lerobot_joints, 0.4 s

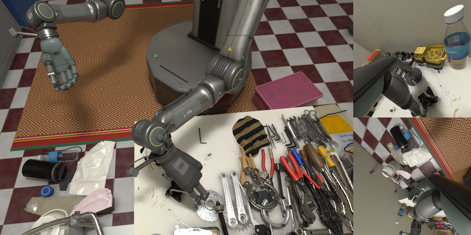R joints 22 10 96 51 -80 134, 693 -113 255, 50 87 0, 0 0 -100, 18, tips 18 38 148, 25 74 149, 5 73 149, -15 75 145, -33 77 130. L joints 31 11 71 -26 -105 92, 660 409 105, 0 0 -100, 9 -100 0, 114, tips 18 12 147, 28 -124 149, 7 -124 149, -12 -48 79, -25 -47 71. Torso joints 392. Camera 807 519 830, -40 -34 -85, -64 77 -1
{"right_j1.pos": 21.6, "right_j2.pos": 9.6, "right_j3.pos": 95.9, "right_j4.pos": 50.8, "right_j5.pos": -80.2, "right_j6.pos": 134.1, "right_grip.pos": 16, "right_thumb_x.pos": 18.1, "right_thumb_y.pos": 37.6, "right_thumb_z.pos": 148.2, "right_index_x.pos": 24.9, "right_index_y.pos": 73.7, "right_index_z.pos": 148.8, "right_middle_x.pos": 4.8, "right_middle_y.pos": 73.4, "right_middle_z.pos": 149.3, "right_ring_x.pos": -14.8, "right_ring_y.pos": 74.6, "right_ring_z.pos": 144.8, "right_little_x.pos": -32.9, "right_little_y.pos": 76.7, "right_little_z.pos": 129.9, "left_j1.pos": 30.9, "left_j2.pos": 10.7, "left_j3.pos": 71.2, "left_j4.pos": -25.9, "left_j5.pos": -105.3, "left_j6.pos": 91.9, "left_grip.pos": 100, "left_thumb_x.pos": 18.0, "left_thumb_y.pos": 12.3, "left_thumb_z.pos": 147.1, "left_index_x.pos": 27.8, "left_index_y.pos": -123.6, "left_index_z.pos": 148.6, "left_middle_x.pos": 7.1, "left_middle_y.pos": -123.8, "left_middle_z.pos": 148.7, "left_ring_x.pos": -11.8, "left_ring_y.pos": -47.7, "left_ring_z.pos": 78.9, "left_little_x.pos": -25.2, "left_little_y.pos": -46.5, "left_little_z.pos": 71.1, "t1.pos": 391.9}

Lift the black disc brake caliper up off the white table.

{"right_j1.pos": 21.5, "right_j2.pos": 9.6, "right_j3.pos": 95.9, "right_j4.pos": 50.8, "right_j5.pos": -80.2, "right_j6.pos": 134.0, "right_grip.pos": 16, "right_thumb_x.pos": 18.0, "right_thumb_y.pos": 37.6, "right_thumb_z.pos": 148.3, "right_index_x.pos": 24.9, "right_index_y.pos": 73.7, "right_index_z.pos": 148.8, "right_middle_x.pos": 4.8, "right_middle_y.pos": 73.4, "right_middle_z.pos": 149.3, "right_ring_x.pos": -14.8, "right_ring_y.pos": 74.5, "right_ring_z.pos": 144.9, "right_little_x.pos": -32.7, "right_little_y.pos": 77.3, "right_little_z.pos": 129.9, "left_j1.pos": 27.6, "left_j2.pos": 6.5, "left_j3.pos": 74.3, "left_j4.pos": -34.3, "left_j5.pos": -102.5, "left_j6.pos": 99.2, "left_grip.pos": 75, "left_thumb_x.pos": 18.2, "left_thumb_y.pos": -4.6, "left_thumb_z.pos": 148.1, "left_index_x.pos": 27.8, "left_index_y.pos": -105.8, "left_index_z.pos": 149.6, "left_middle_x.pos": 7.1, "left_middle_y.pos": -107.1, "left_middle_z.pos": 148.9, "left_ring_x.pos": -11.9, "left_ring_y.pos": -47.4, "left_ring_z.pos": 78.7, "left_little_x.pos": -25.2, "left_little_y.pos": -47.0, "left_little_z.pos": 70.8, "t1.pos": 391.9}
